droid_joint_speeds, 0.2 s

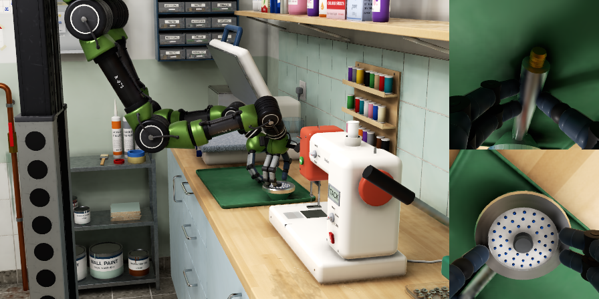R joints 4 21 85 32 -84 126, 633 -205 63, -1 -1 -100, -60 -80 1, 65, tips 0 -42 141, 12 40 141, -12 40 142. L joints -24 15 85 -7 -54 -134, 606 -56 29, 8 -42 -90, 98 19 0, 13, tips 0 20 145, 12 -12 146, -12 -9 146. Torso joints 719. Base. Camera 347 -2096 621, 6 97 -23, 100 -7 -1

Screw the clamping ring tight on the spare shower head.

[0.03, 0.34, -0.53, 0.29, -0.91, -1.40, 0.49, 0.000, 0.000, 0.000, 0.000, 0.000, 0.000, 0.000, 0.000, 0.000, 0.00, 0.00, 0.00, 0.00, 0.00, 0.00, 1.00, 0.000, 0.000, 0.000, 0.000, 0.000, 0.000, 0.000, 0.000, 0.000, 0.000, 0.000, 0.000, 0.00]
